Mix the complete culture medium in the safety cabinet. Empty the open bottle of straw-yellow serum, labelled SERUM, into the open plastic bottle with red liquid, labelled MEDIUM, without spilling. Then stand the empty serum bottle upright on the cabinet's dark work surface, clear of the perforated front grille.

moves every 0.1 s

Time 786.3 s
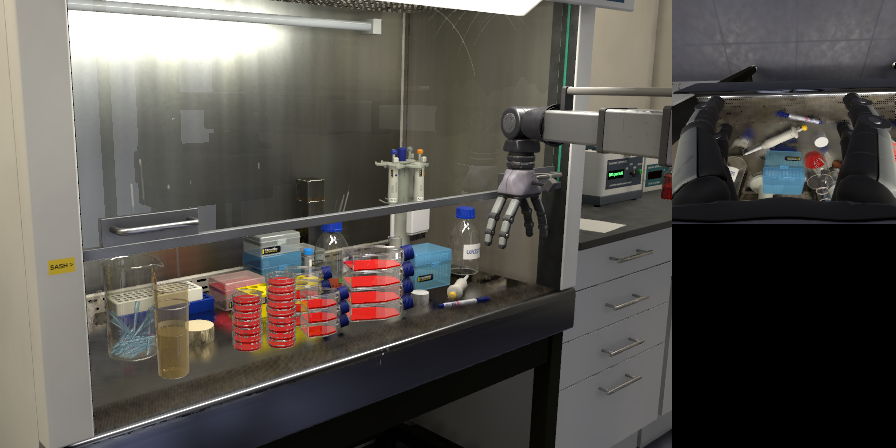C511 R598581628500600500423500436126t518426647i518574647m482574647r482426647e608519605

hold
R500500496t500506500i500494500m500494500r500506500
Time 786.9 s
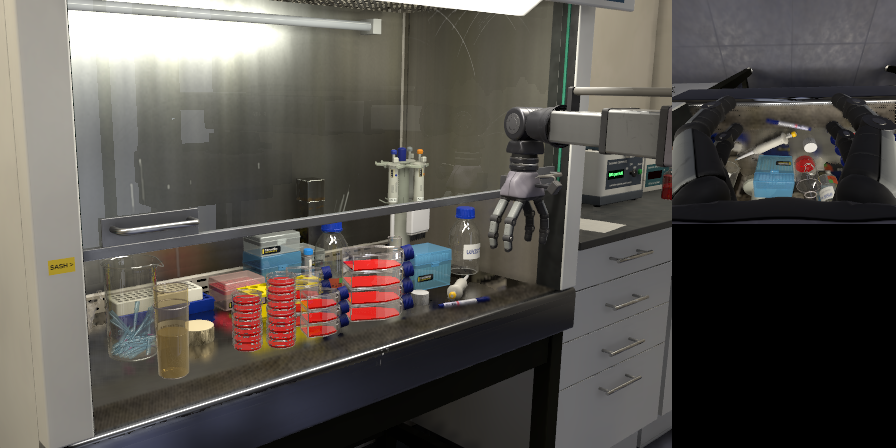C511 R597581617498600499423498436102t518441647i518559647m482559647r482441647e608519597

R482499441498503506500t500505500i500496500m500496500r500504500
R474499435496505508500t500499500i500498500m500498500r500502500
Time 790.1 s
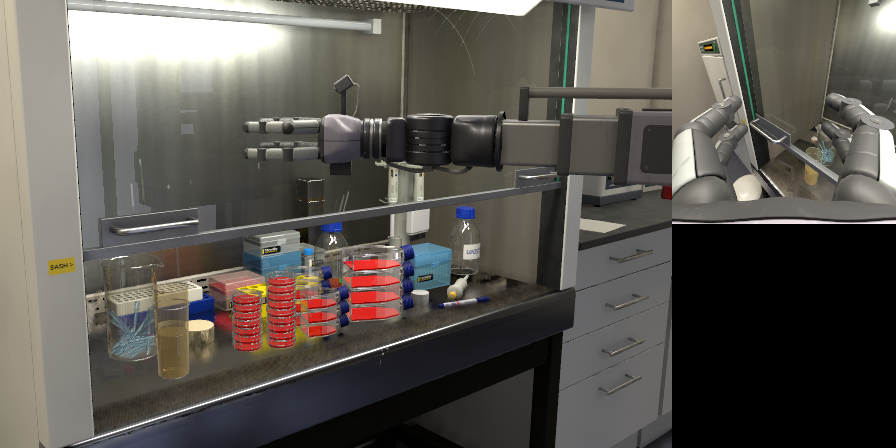C511 R471519512400500508508500600092t518446647i518554647m482554647r482446647e556519498

hold
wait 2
R500503500e500504500
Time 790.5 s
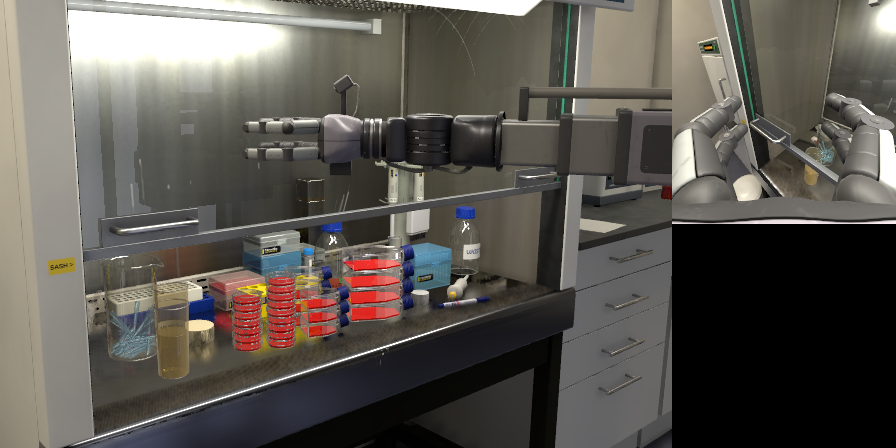C511 R471519512400500508508500600092t518446647i518554647m482554647r482446647e556519498

R500508500e500508500
R500513500e500513500
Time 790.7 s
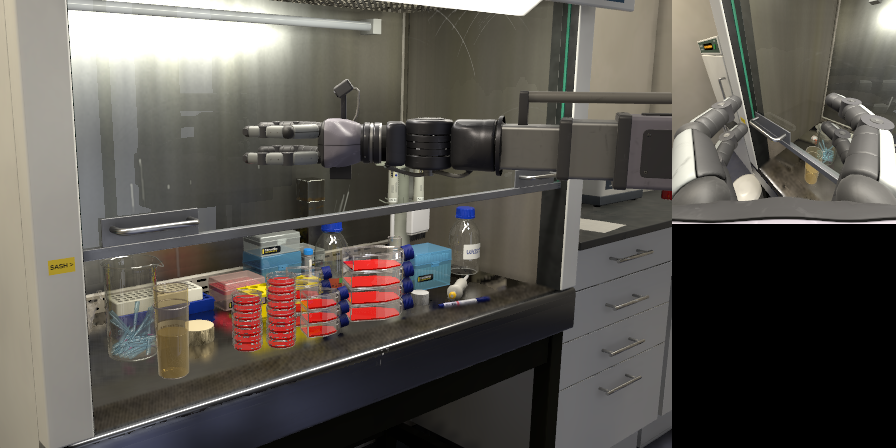C511 R471521512400500508508500600092t518446647i518554647m482554647r482446647e556521498

R500516500e500517500
R500519500e500519500
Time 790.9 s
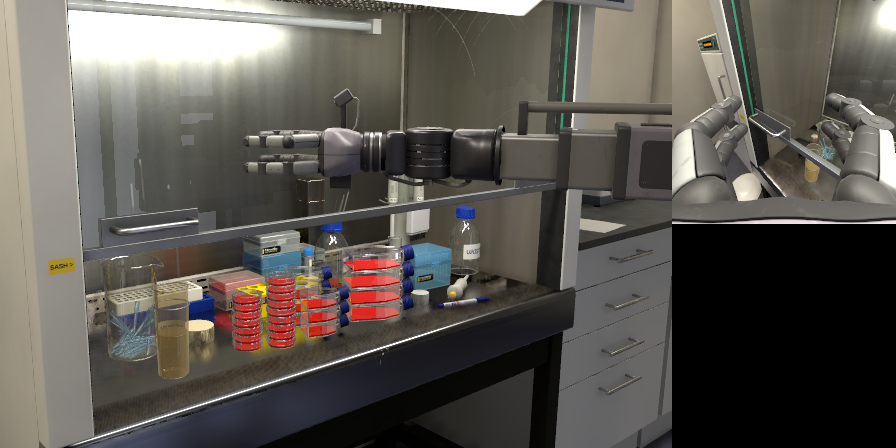C511 R471525512400500508508500600092t518446647i518554647m482554647r482446647e556524498

R500523500e500521500
R500526500e500522500
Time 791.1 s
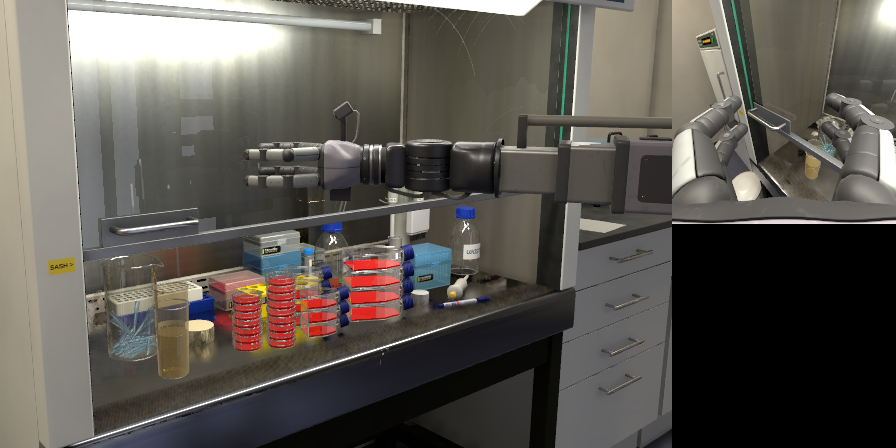C511 R471530512400501508508500600092t518446647i518554647m482554647r482446647e556529498

R500528500e500523500
R500526500e500522500
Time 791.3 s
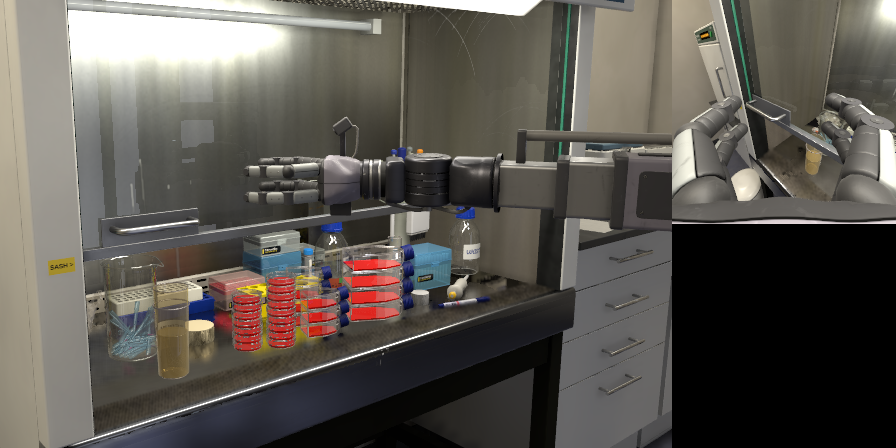C511 R471536512400502508508500600092t518446647i518554647m482554647r482446647e556534498

R500525500e500522500
R500525500e500522500
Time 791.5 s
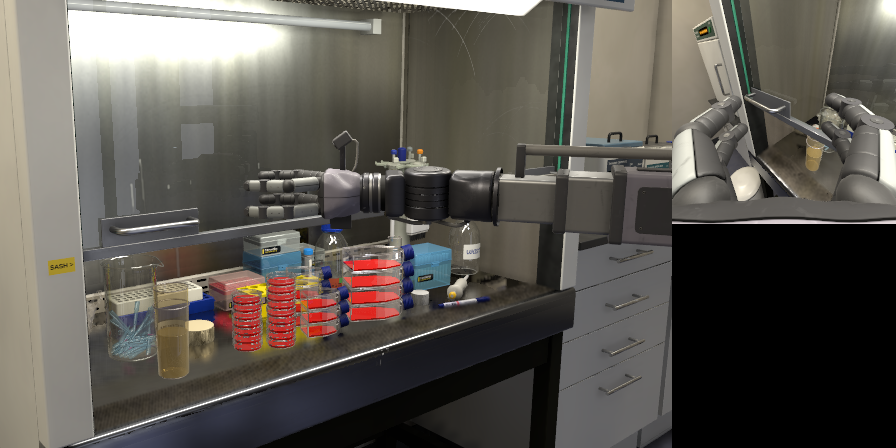C511 R471541512400502508508500600092t518446647i518554647m482554647r482446647e556539498

R500525500e500522500
R500524500e500522500
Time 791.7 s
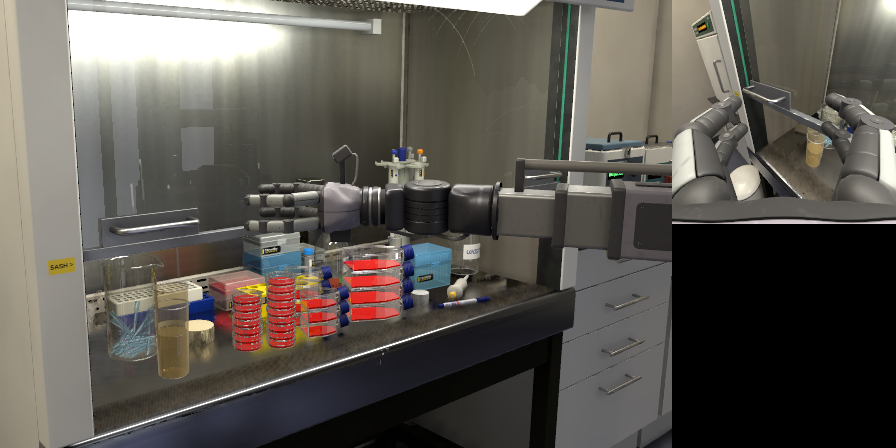C511 R471546512400502508508500600092t518446647i518554647m482554647r482446647e556544498

R500524500e500522500
R500524500e500522500
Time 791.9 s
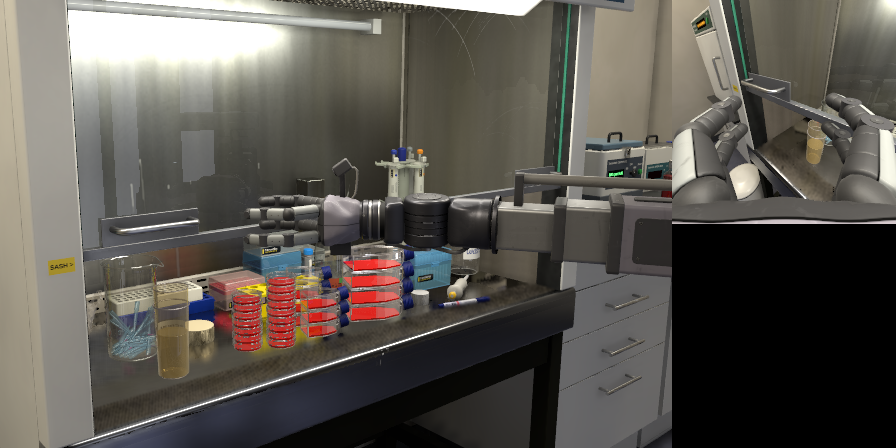C511 R471551512400502508508500600092t518446647i518554647m482554647r482446647e556549498

R500524500e500522500
R500524500e500522500
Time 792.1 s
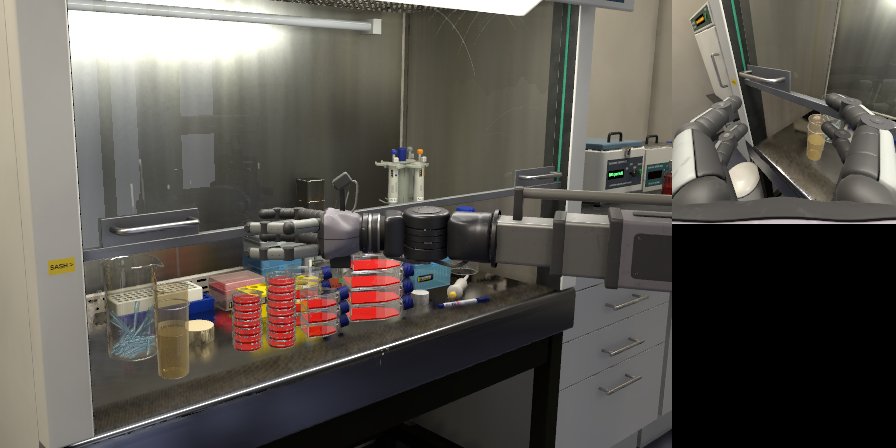C511 R471556512400502508508500600092t518446647i518554647m482554647r482446647e556554498

R500525500e500522500
R500526500e500522500
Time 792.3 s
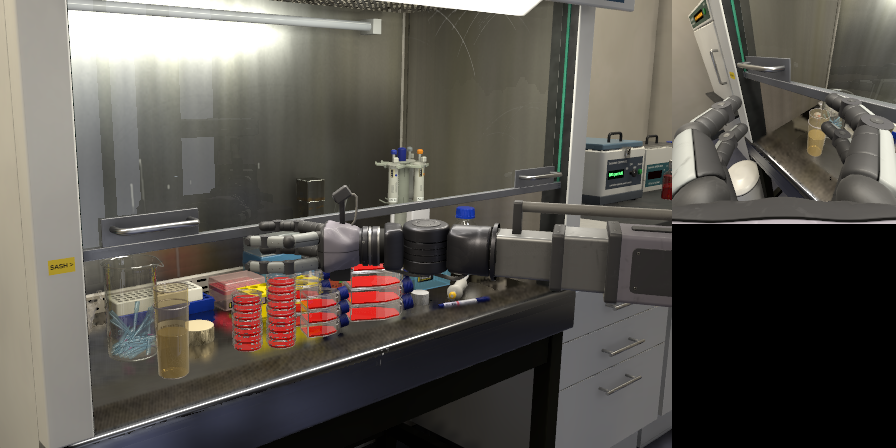C511 R471561512400502508508500600092t518446647i518554647m482554647r482446647e556559498

R500525500e500522500
R500524500e500522500
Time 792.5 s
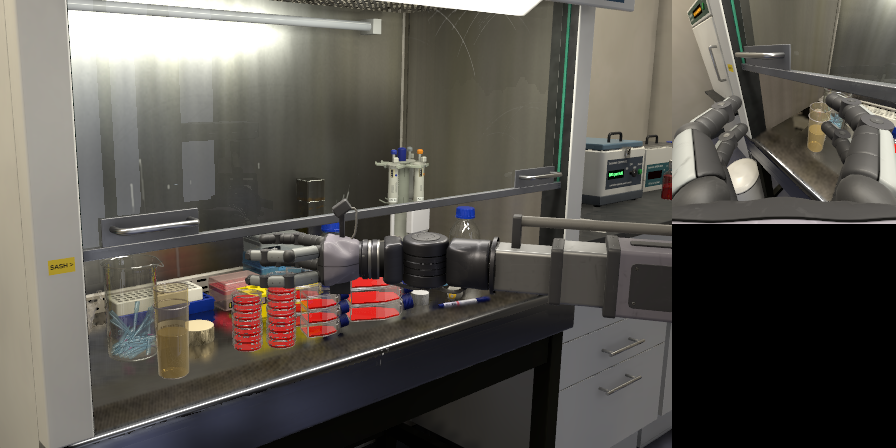C511 R471566512400502508508500600092t518446647i518554647m482554647r482446647e556564498

R500524500e500522500
R500525500e500522500
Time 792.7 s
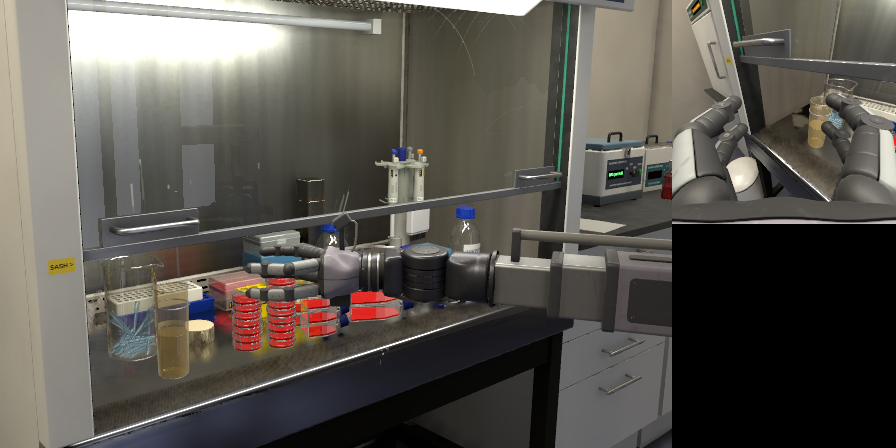C511 R471571512400502508508500600092t518446647i518554647m482554647r482446647e556569498

R500524500e500522500
R500525500e500522500
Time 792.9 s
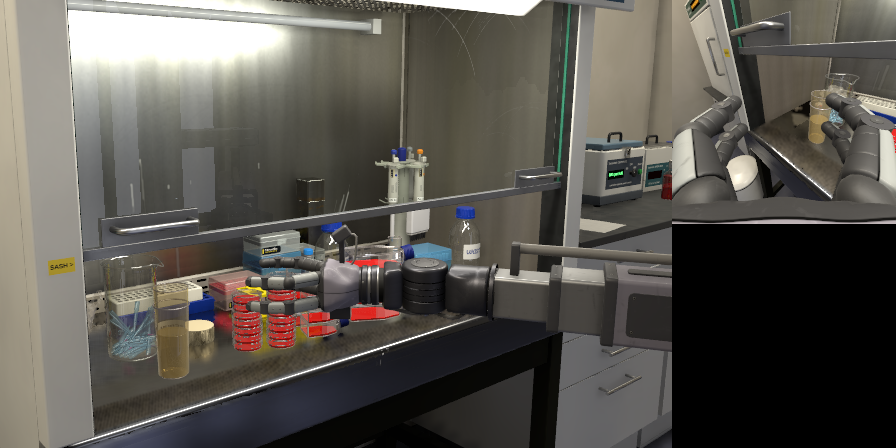C511 R471576511400502508508500600092t518446647i518554647m482554647r482446647e556574498

R500526500e500522500
R500525500e500522500
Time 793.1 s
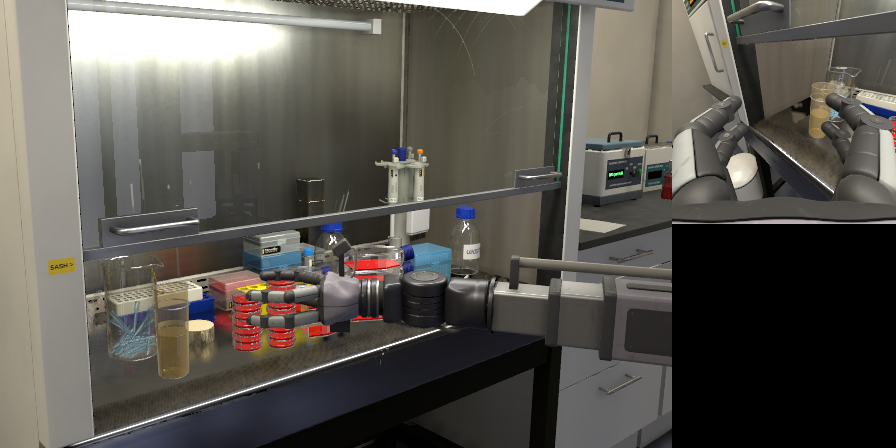C511 R471581511400502508508500600092t518446647i518554647m482554647r482446647e556579498

R500524500e500522500
R500524500e500522500
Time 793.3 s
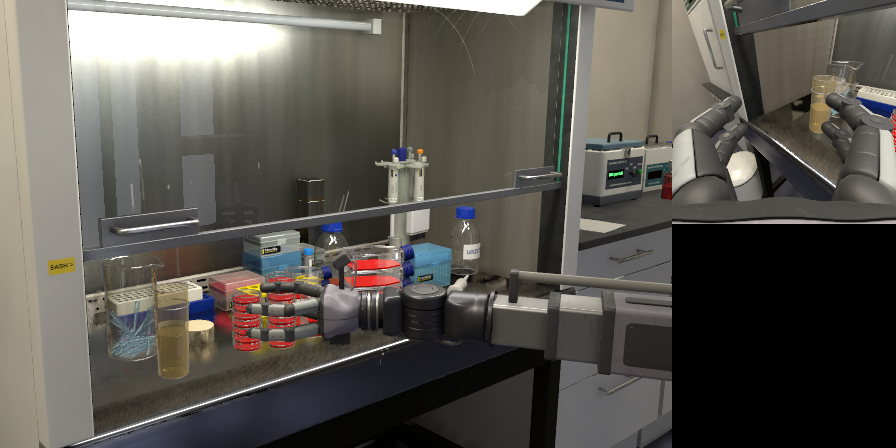C511 R471585511400502508508500600092t518446647i518554647m482554647r482446647e556584498

R500524500e500522500
R500524500e500522500
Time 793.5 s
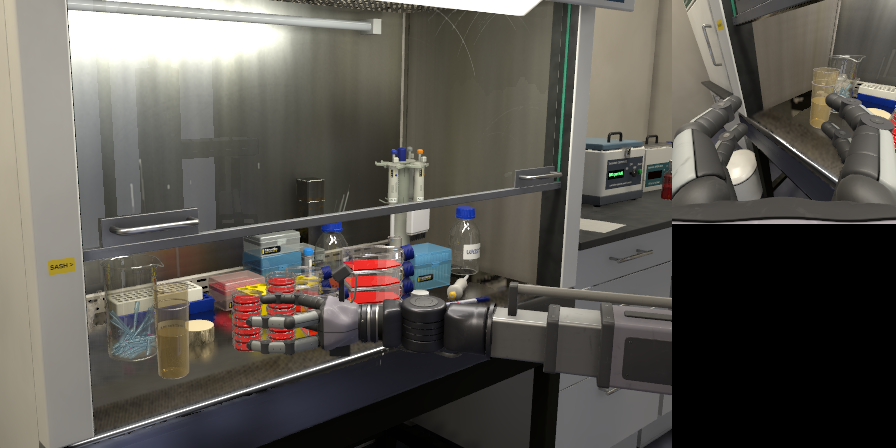C511 R471591511400502508508500600092t518446647i518554647m482554647r482446647e556589498

R500523500e500522500
R500521500e500522500
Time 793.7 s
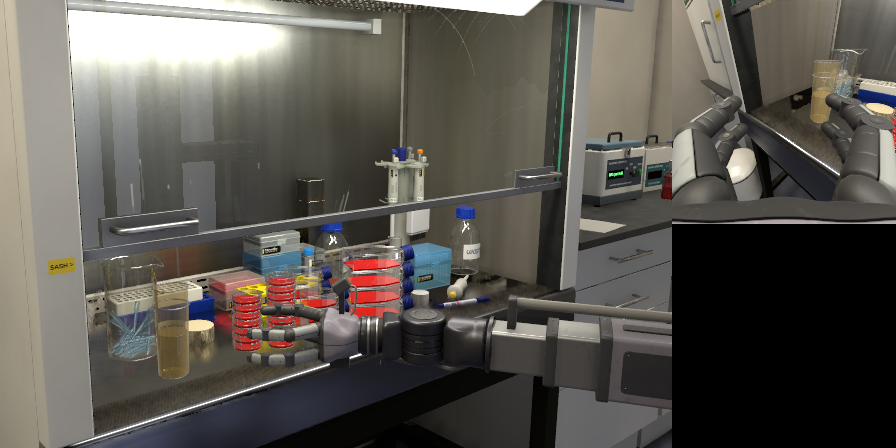C511 R471596511400501508508500600092t518446647i518554647m482554647r482446647e556594498

R500517500e500520500
R500513500e500514500
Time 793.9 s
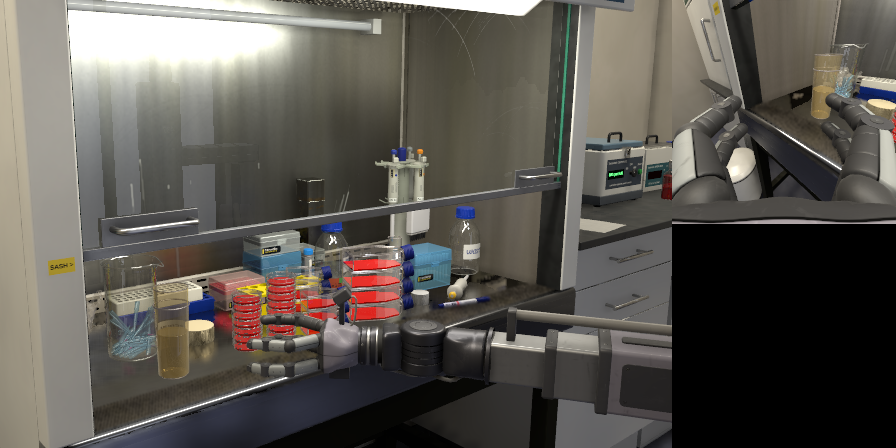C511 R471599511400500508508500600092t518446647i518554647m482554647r482446647e556598498

R500508500e500509500
hold
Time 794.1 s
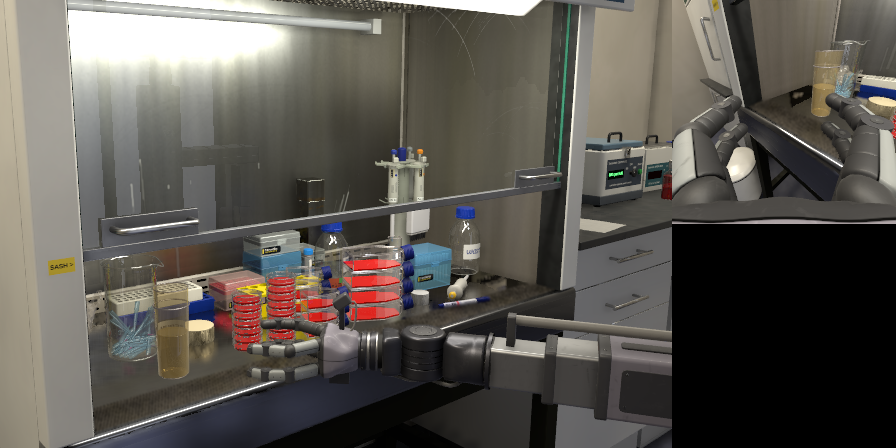C511 R471601511400500508508500600092t518446647i518554647m482554647r482446647e556600498

hold
R497500505
